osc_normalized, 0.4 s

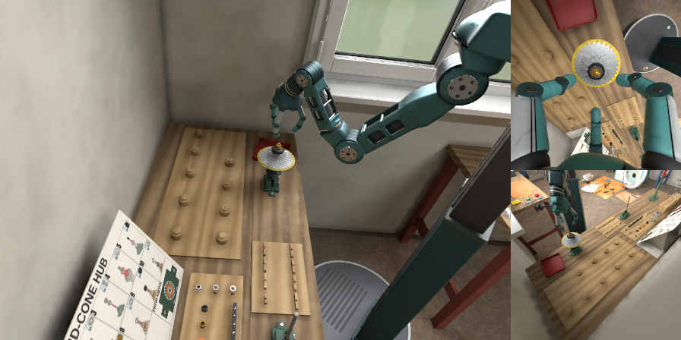R 500 100 279, 1 0 -100, -96 27 -1, 70, tips 0 -43 151, 38 22 151, -38 22 151. Base. Camera -7 928 914, 44 -61 -66, -75 -65 11

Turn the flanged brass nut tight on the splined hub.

[0.000, 0.000, 0.041, -0.002, -0.003, 0.029, 0.05, 0.000, 0.000, 0.000, 0.000, 0.000, 0.000, 0.000, 0.000, 0.000, 0.000, 0.000, 0.000]
